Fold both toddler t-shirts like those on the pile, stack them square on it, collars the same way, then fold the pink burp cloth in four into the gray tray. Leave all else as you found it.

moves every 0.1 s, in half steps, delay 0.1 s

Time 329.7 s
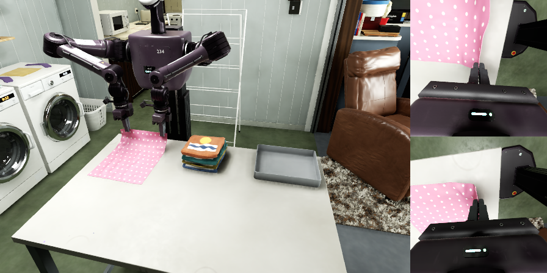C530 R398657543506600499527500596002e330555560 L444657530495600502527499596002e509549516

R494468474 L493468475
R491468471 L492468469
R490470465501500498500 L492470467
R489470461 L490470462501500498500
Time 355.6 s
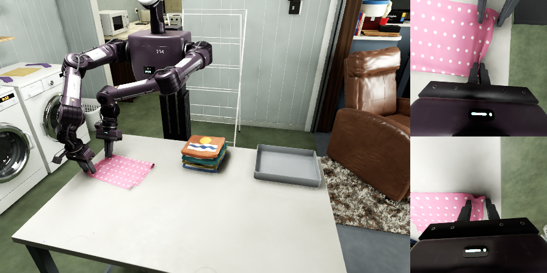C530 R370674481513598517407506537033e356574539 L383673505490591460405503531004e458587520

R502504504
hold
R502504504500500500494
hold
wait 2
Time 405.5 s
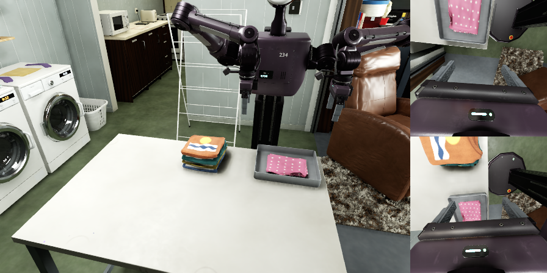C530 R538614515501600499524500597110e475528553 L627614495499600500522500597110e695541525

R488488516 L512488510e498484514
hold
R499500502
hold
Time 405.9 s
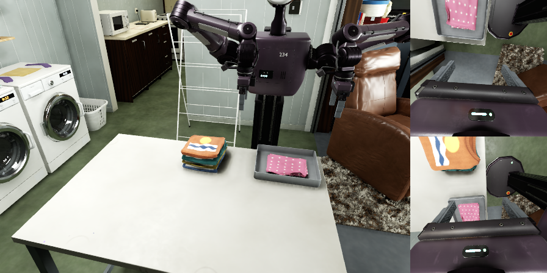C530 R538613516500600500524500597110e475527554 L628613496500600501522499597110e695539527

L499498504498500499500
hold
hold
hold
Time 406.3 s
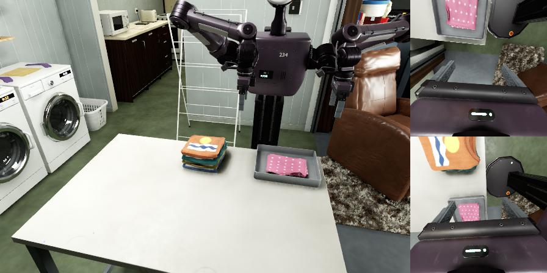C530 R537613516500600500524500597110e474527555 L628613496500600500523500597110e695539528

hold
hold
hold
hold
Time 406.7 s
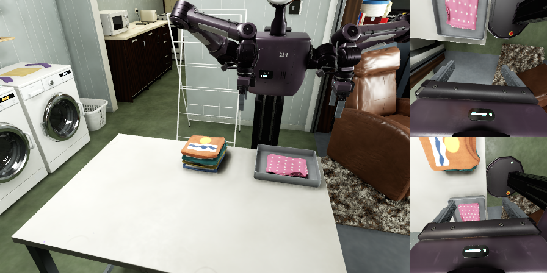C530 R537613516500600500524500597110e475527555 L628613496500600500523500597110e694539527

hold
hold
hold
hold
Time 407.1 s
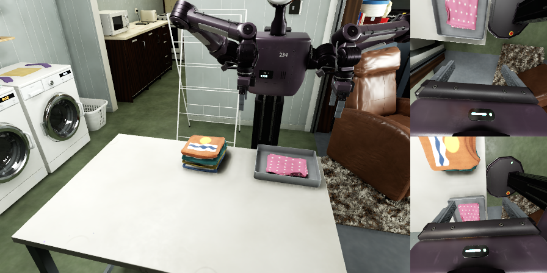C530 R537613516500600500524500597110e475527555 L628613496500600500523500597110e695539527

hold
hold
hold
hold
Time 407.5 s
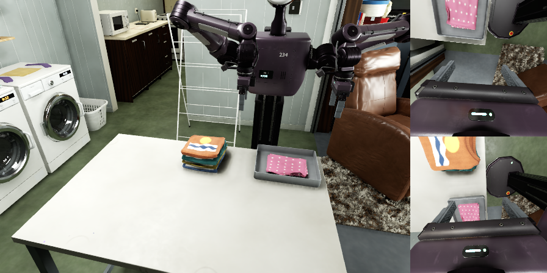C530 R537613516500600500524500597110e475527555 L628613496500600500523500597110e695539527

done
